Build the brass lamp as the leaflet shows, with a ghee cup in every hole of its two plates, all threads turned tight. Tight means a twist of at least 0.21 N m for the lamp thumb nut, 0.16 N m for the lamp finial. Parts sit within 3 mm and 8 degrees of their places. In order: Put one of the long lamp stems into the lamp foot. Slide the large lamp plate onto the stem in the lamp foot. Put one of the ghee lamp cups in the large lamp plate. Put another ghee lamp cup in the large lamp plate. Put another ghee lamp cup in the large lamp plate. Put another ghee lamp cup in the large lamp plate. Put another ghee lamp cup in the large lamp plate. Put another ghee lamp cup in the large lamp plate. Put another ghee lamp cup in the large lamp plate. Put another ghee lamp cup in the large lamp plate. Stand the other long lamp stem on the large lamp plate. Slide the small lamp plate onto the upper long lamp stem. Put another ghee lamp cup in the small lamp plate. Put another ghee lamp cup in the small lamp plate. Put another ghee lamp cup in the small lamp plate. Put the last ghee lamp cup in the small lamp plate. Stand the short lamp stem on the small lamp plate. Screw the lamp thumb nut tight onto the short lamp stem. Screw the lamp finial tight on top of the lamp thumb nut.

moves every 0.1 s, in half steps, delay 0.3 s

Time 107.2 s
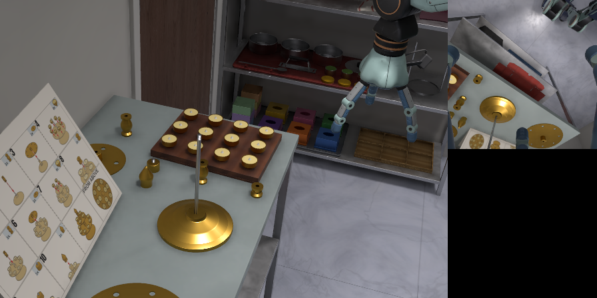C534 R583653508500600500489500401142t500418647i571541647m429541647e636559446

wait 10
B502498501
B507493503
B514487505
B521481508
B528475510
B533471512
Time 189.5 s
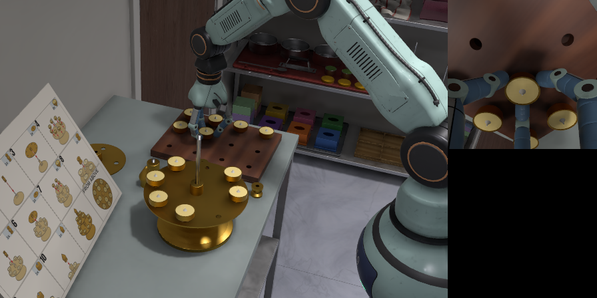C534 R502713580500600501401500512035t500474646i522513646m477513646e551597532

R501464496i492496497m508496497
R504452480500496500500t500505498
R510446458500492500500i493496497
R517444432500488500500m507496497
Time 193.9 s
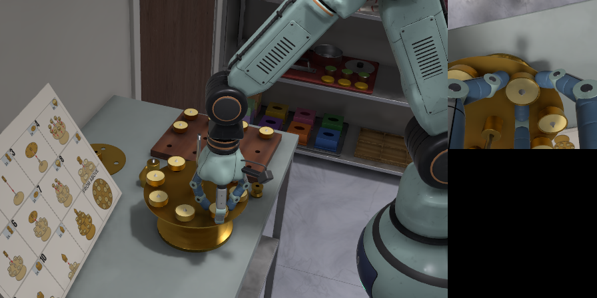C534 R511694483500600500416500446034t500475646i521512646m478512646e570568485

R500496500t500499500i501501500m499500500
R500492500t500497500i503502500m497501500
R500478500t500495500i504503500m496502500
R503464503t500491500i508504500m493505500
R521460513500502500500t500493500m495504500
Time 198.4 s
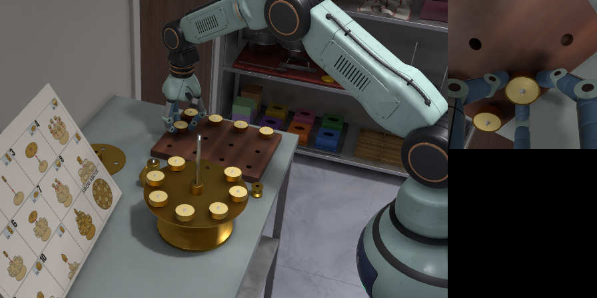C534 R485713586500600500401500512034t500475646i522513646m478512646e544610536

R507454474500498500500t500507498i492495497
R514454448500494500500t500506498i492496497m508495497
R521456422500488500500
R528458402500484500500m508496497
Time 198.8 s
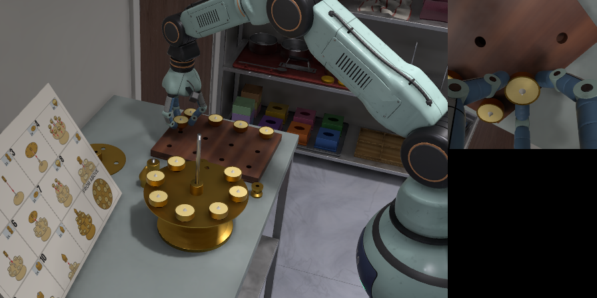C534 R485707585500600500401500512034t500475646i522512646m479512646e545608535

R532460392499482499500i493496497
R530464391499480499500
R530466391499480499500
R530466391499480499500m507496497
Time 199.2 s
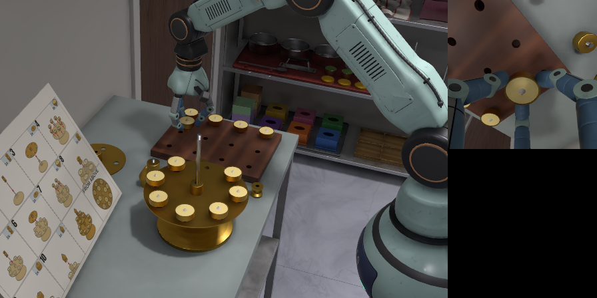C534 R491698567499600501400499502034t500475646i522513646m478512646e550592524

R530468391499480499500
R529472395499482499500
R526478408499486499500
R521488425499490499500
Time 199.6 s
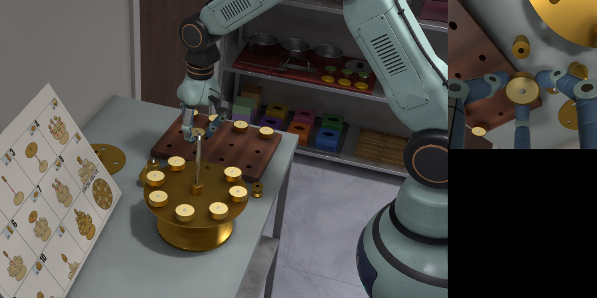C534 R499690540499600501401499485034t500475646i522513646m479512646e561576506

R511506454499494499500
R503518479
R501516493
R501506499499500499500
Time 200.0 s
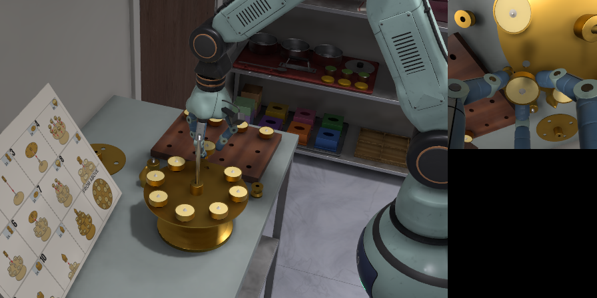C534 R503687525499600501402499478034t500475646i522513646m479512646e566571499

hold
R500500500
hold
R500502500
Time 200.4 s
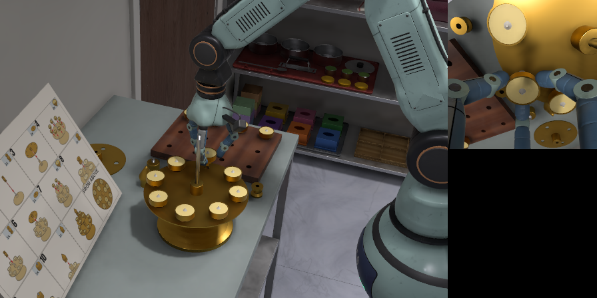C534 R504689523500600500403500477034t500475646i522513646m479512646e565571498

R500502500
R500506500
R500510500
R500510500
R500510500
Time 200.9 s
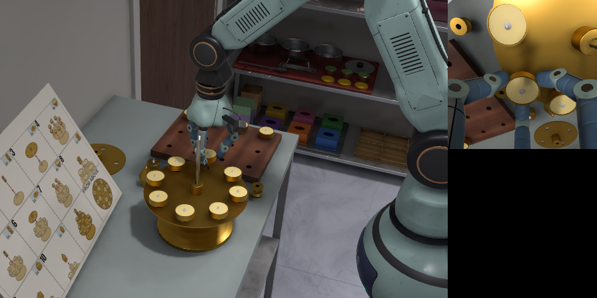C534 R503690523500600500403500477034t500475646i522513646m479512646e565571499

R500510500
R500510500
R500510500
R500510500
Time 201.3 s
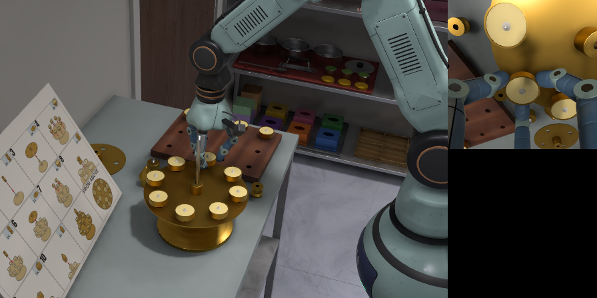C534 R503692523500600500403500477034t500475646i522513646m479512646e564572499

R500506500
hold
hold
R500500500t500503499i496498499m504498499
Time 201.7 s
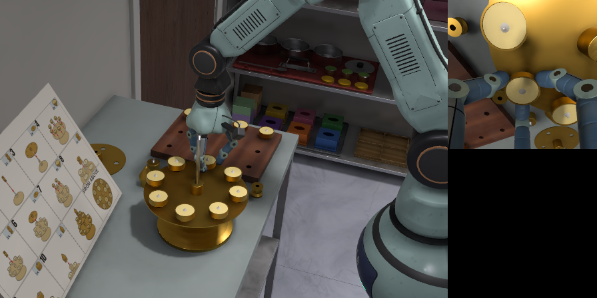C534 R503694523500600500403500477034t500475646i522513646m479512646e563573500

R500498500t500499500i500499500m501500500
R500496500t500498500i502501500m498501500
R500492500t500496500i503502500m496502500
R500472500500496500500t500492500i507505500m492505500
R500454503500490500500t500492500i507504500
R499448513500476500500t500495500i505503500m495503500
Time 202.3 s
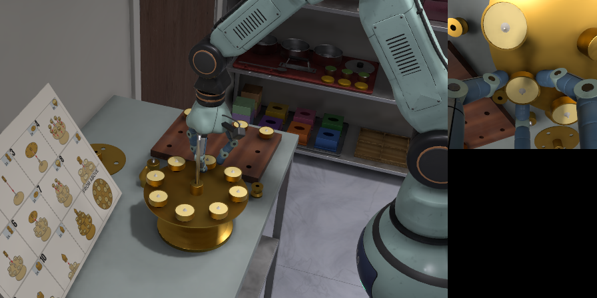C534 R504694523500600500403500477038t500473646i524513646m477513646e563572499

R496452526500458500500
R491468546500444500500
R491488559500436500500
R492514560500432500500
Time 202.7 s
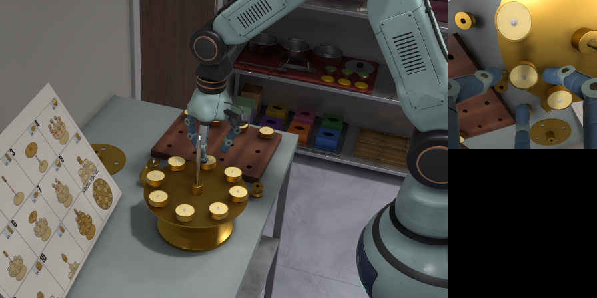C534 R503684525500600500407500464054t500465646i530517646m470518646e568570498

R493534550500430500500
R495550536500430500500
R496562523500430500500
R498568511501436501500
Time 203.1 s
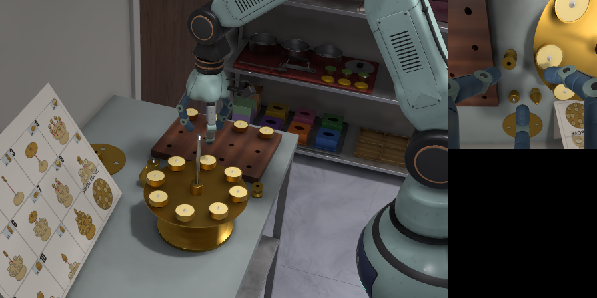C534 R502683536500600500429499429054t500465646i531518646m470518646e566571502

R499566504501446501500
R501556501500468500500
R501544499500488500500
R500524500
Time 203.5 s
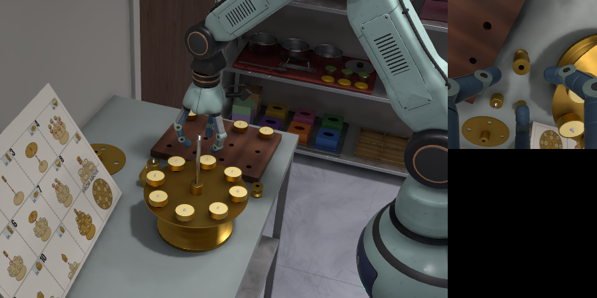C534 R501695541500600499473499404054t500465646i531518646m470518646e559577508

hold
R500498500501500501500
hold
R500500500
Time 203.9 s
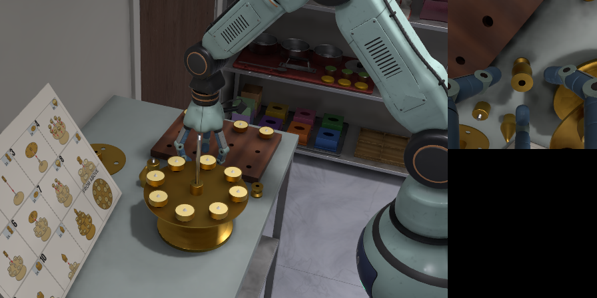C534 R501705542500600499488499401054t500465646i531518646m470518646e554582510

R500502500t500504500i496498500m504497500
R500514500
R499524499t500504500
R499524499t500504500i496498500m504498500
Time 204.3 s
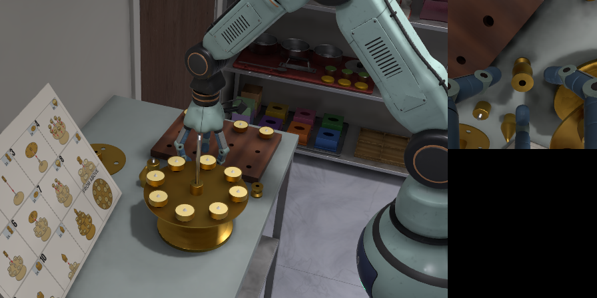C534 R501705542500600500488500401054t500465646i531518646m470518646e555581510

R500520500t500504500i496498500m504498500
R500512500t500504500i496498500m504498500
R500506500t500504500i496498500m504498500
Rt500504500i496498500m504498500
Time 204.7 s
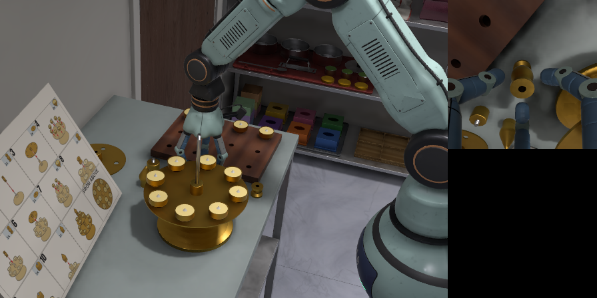C534 R500709541500600500488500401045t500470646i527516646m474515646e553583511

Rt500504500i497498500m504498500
Rt500504500i496498500m504498500
Rt500504500i497498500m504498500
Rt500504500i496498500m504498500
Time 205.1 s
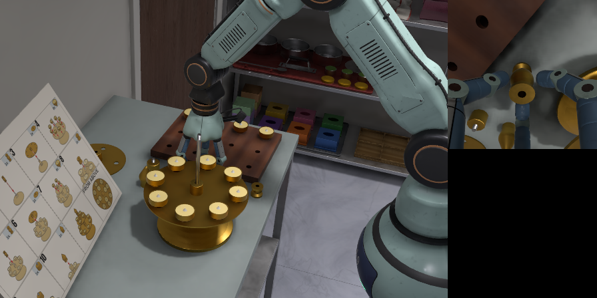C534 R501711541500600500488500401033t500476646i521513646m479512646e552584512

Rt500504500i496498500m504497500
Rt500504500i496498500m504497500
Rt500504500i496497500m504497500
Rt500499500i496497500m505497500
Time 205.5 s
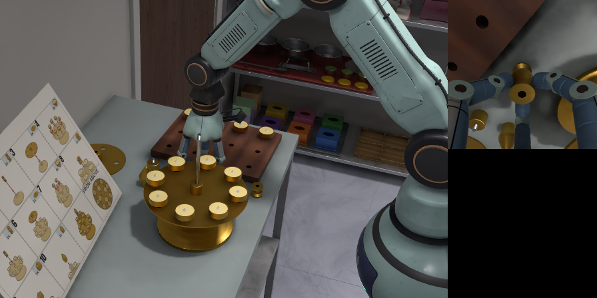C534 R501711541500600500488500401024t500480646i518511646m483510647e552584512

Rt500501499i499499499m502499499
R500496500t500506497i494496496m507496496
R500480500t500512495i489494493m512493492
R500456500500498500500t500513494i486492492m515491491
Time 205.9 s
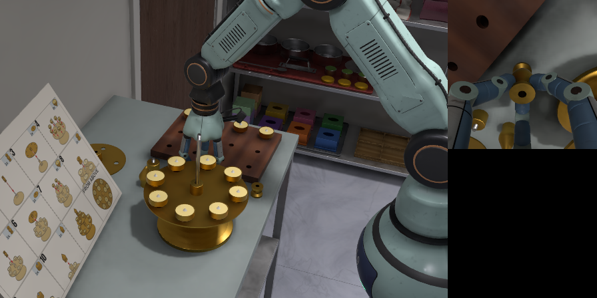C534 R501710541500600500488500401018t500482647i515509647m486508648e552584512

R500426497500494500500t500512495
R498406493500492500500t500511495m513491492
R498394485500488500500
R500394476499486499500
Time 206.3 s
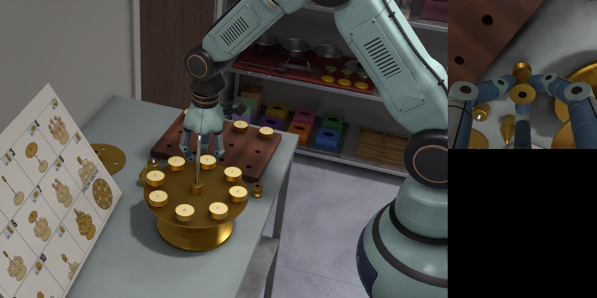C534 R501704541500600500489500401015t500484646i514508646m488508646e554582510

R498396466499486499500
R497398458500484500500
R497404449501482499500
R497408444500484497500
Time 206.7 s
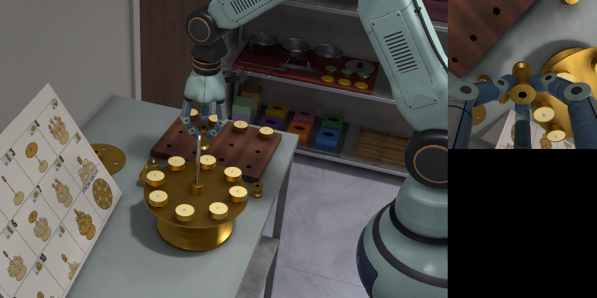C534 R500681537499600500498500400014t500484646i513508646m488508646e564573504

R496414435499484499500
R496420427499484499500
R495432421499486499500
R495450418497488500500
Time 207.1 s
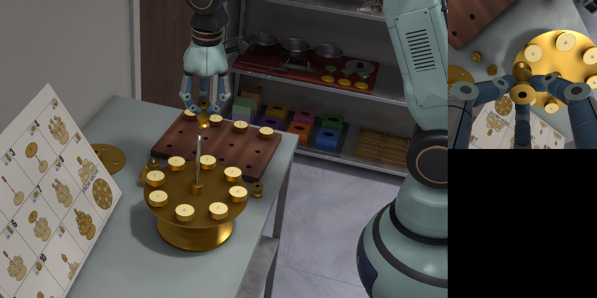C534 R500660526500600501510501401014t500484646i513508646m488507646e574566496

R494468425499490501500
R495486439500494500500
R496506465
R499520486
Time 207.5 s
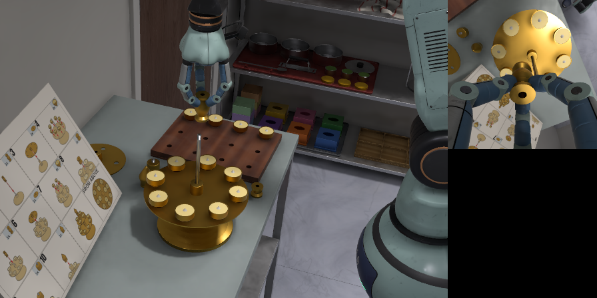C534 R499647509499600500520500402014t500484646i513508646m488507646e581563490

R500516497
hold
hold
R500500500497500500500
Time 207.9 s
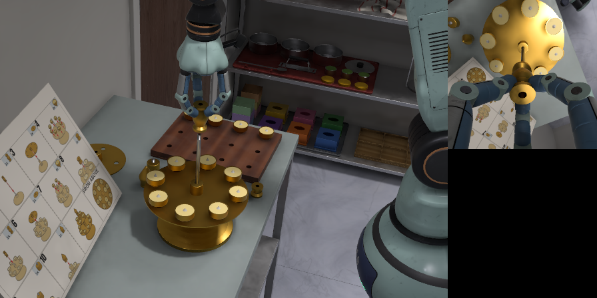C534 R499649502500600501522501403014t500484646i513508646m488507646e582563488

R499502499
R499502499494500500500
R500506497
R500508500
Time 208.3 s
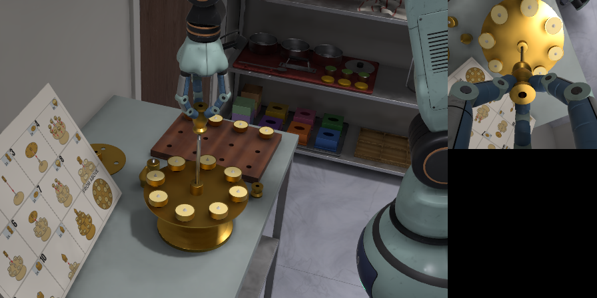C534 R499649502500600499522499402014t500484646i513508646m488507646e582563489

R500510500i488491493m513490492
R500510500
R500510500
R500510500
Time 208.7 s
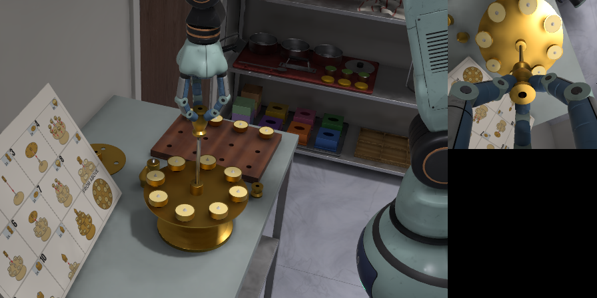C534 R499651502500600497522497403014t500484646i513508646m488507646e581563489

hold
hold
hold
R501518499
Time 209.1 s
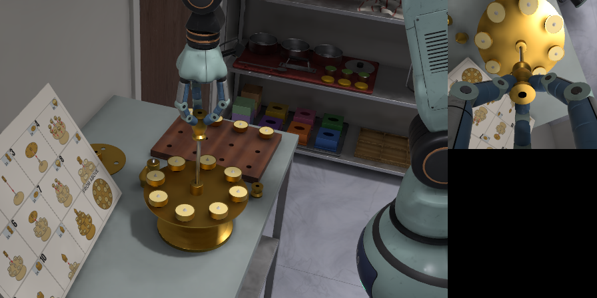C534 R499653502499600497522497403014t500484646i513508646m488507646e580563489

R501538499
R500556500
R500566500
R500570500
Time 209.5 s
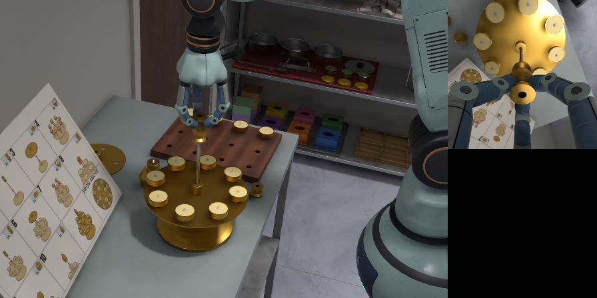C534 R499656502499600497522497403014t500484646i513508646m488507646e580563489

R500570500
R500562500
R500550500
R501536499
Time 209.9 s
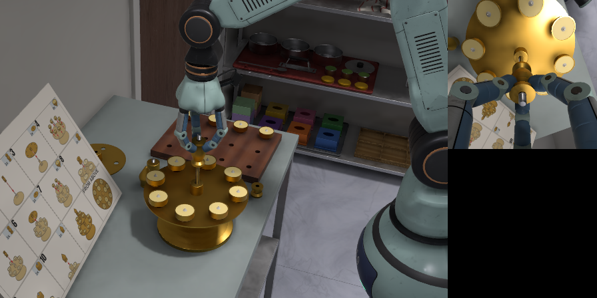C534 R499671502500600497522497403014t500484646i513508646m488507646e575566490

R501522499
R500512500
hold
hold
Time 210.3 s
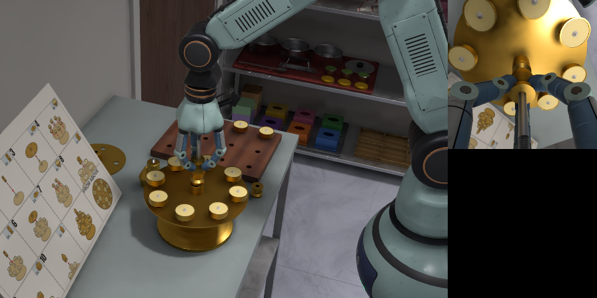C534 R499681501500600497522497403014t500484646i513508646m488507646e569568491

R500502500t500506498i494495497m506495497
R500498500t500501500i499500500m501500500
Rt500498500i502501500m498501500
R500494500t500496500i503502500m497502500
R500478500t500489500i509505500m489506500
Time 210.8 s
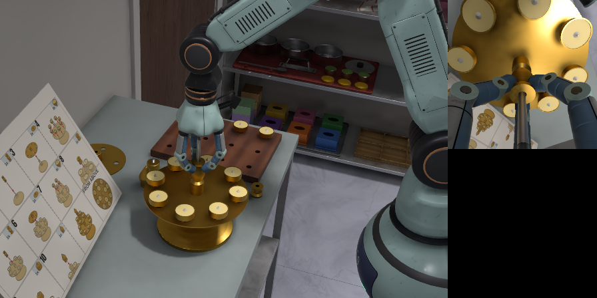C534 R499681501499600497522497403015t500484646i514508646m487507646e569568491

R499464504t500484500i515508500m484509500
R496466520t500485499i514507500m485508499
R490476542501500501500t500495500i506503500m493503500
R478492564502502504500m499500500
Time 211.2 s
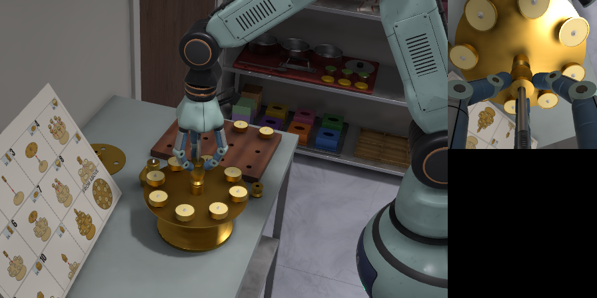C534 R499678502499600497522497403030t500475647i520512646m481511647e570568491

R465504576503504505500t500503500i498499500
R445516580503506505500
R426522574505506507500t500501500m501500500
R415526566506506508500
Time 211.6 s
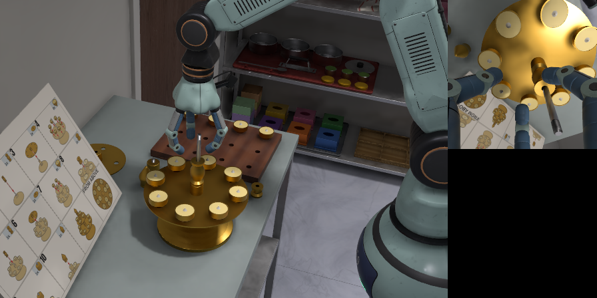C534 R495674512497600498521499402050t500467647i529516646m471516646e570568493

R411528558506506508500
R408530555506508508500
R408534555506508508500
R410538554506508511500
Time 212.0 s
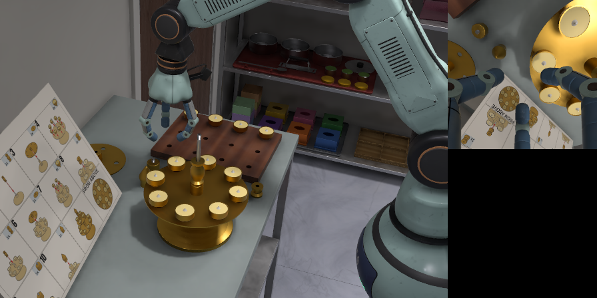C534 R479679527493600501517502401048t500468646i528516646m472516646e558576500

R413544553506506511500
R417550555505506510500
R421556556505506510500
R427562553505506510500
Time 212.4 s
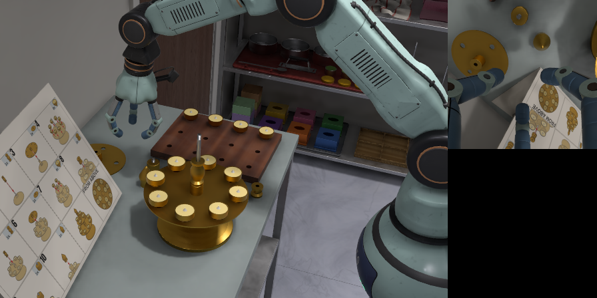C534 R457688540487599505511507401048t500468646i528516646m472516646e541594509

R433566548505506510500
R447562539
R462554528503502505500
R478544515
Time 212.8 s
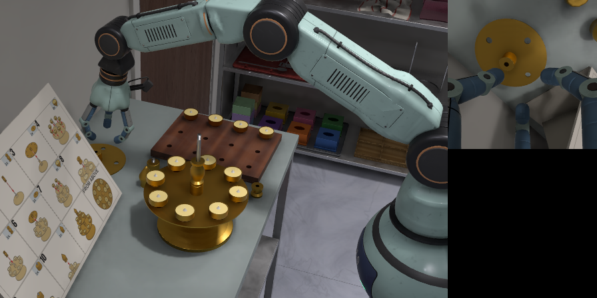C534 R442699551483598508506510401048t500468646i528516646m472516646e532610514

R493534505
R500520500
hold
hold
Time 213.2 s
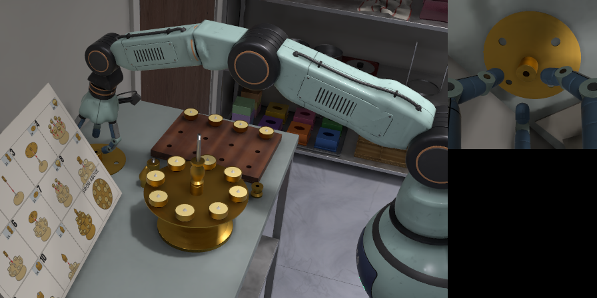C534 R435709556480598510505511401048t500468646i528516646m472516646e527628518

hold
R500514500t500505500i496498500m504498500
R501526501
R503528500t500505500m504498500
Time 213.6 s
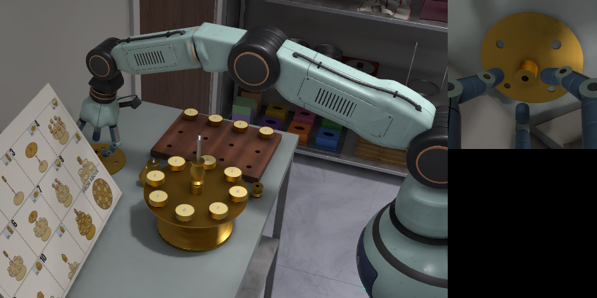C534 R436711556480597510505511401048t500468646i528516646m472516646e526628518

R503520500t500505500i496498500m504498500
R501514499t500505500i496498500m504498500
R500508500t500505500m504497500
Rt500505500i496498500m504497500
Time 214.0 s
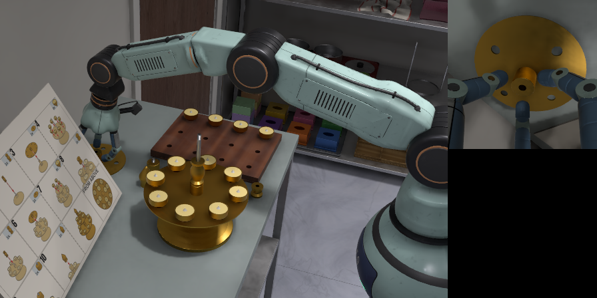C534 R436716556480597510505511401038t500474646i524514646m476514646e526630518

Rt500505500i496498500m504497500
Rt500499500i496498500m504498500
Ri496498500m504498500
Ri501500500m504498500
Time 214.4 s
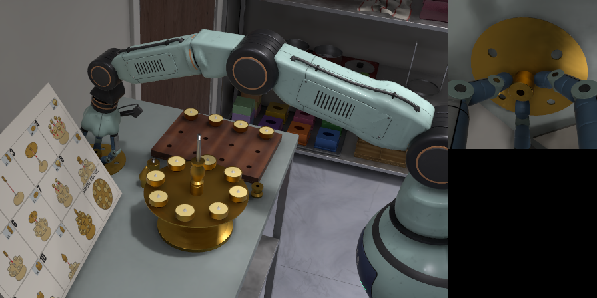C534 R436717556480597510505511401028t500479647i520512646m481511646e526631518

Rt500507498i495497497m506497497
Rt500515494i485491491m515491491
Rt500517492i481489489m518490488
hold
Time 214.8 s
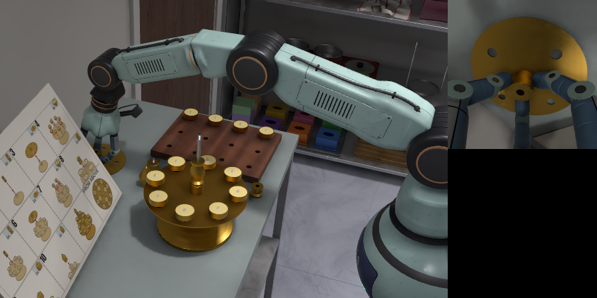C534 R436717556480597510505511401025t500478647i518510647m484509647e526631518

Ri482490491m517490490
Rt500515494
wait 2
R500480500
R504460498
R519438490t500515492i481488489m518489489
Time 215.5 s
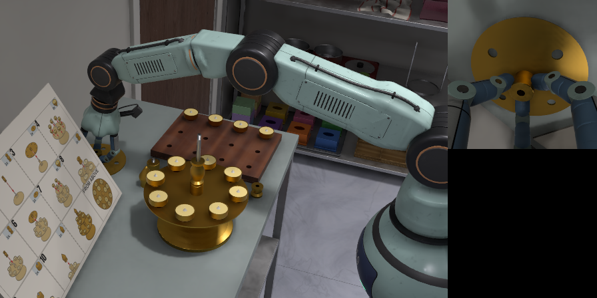C534 R436717556480597510505511401021t500481646i516510646m485509646e526631518

R540422482500502500500t500517491i478486486m521488487
R556410473t500519490i476485484m523487485
R568406469t500520489i475484483m524486484
R573406466500502500500
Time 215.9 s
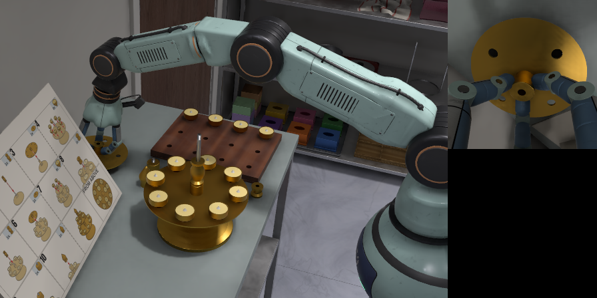C534 R439708554480597510505511401021t500482646i516511646m485509646e528624517

R576408466
R576410463499502499500
R574410462
R574410456500502497500
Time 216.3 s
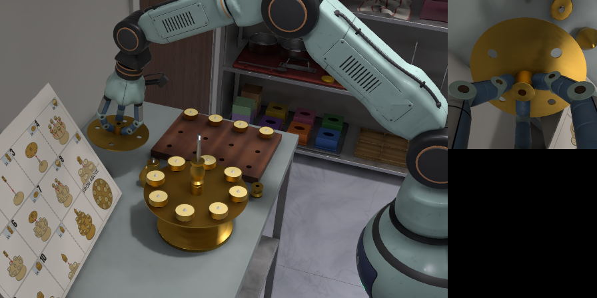C534 R453689548479597511503512401020t500482646i517510646m486509646e539598512

R572414449500502497500
R569420441500502497500
R565424432i474485482
R563430423499502499500
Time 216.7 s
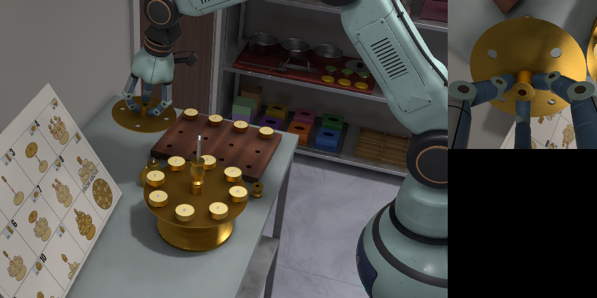C534 R470670539479597511501512401020t500482646i517510646m486509646e555579504

R562436416
R558442410499502499500
R556450410500502497500
R549464418
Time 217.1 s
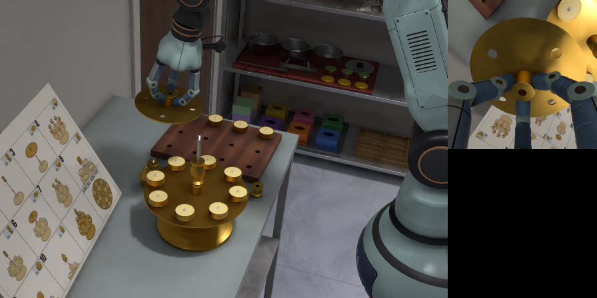C534 R484655524479597511500511401020t500482646i516511646m486509646e573567494

R540484431
R526514453499500499500
R514538475
R504544490
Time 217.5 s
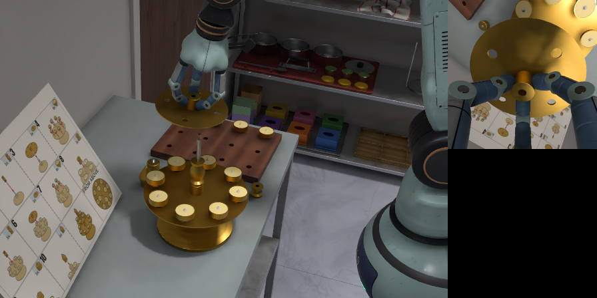C534 R496646506480597512499512401020t500482646i516511646m486509646e589561487

R500536497
R501520499
hold
Ri474485482m524487484
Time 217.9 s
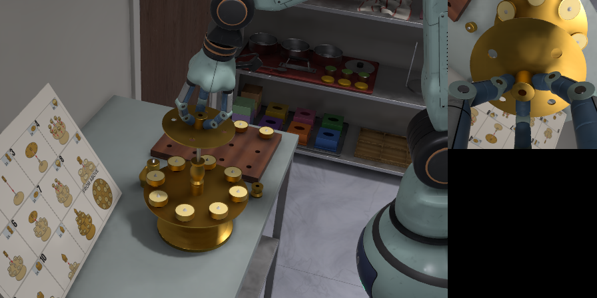C534 R499654501480597511499511401020t500482646i516511646m486509646e591560486

hold
R499498501500502500500
R499498501498502496500
R499498501497502492500
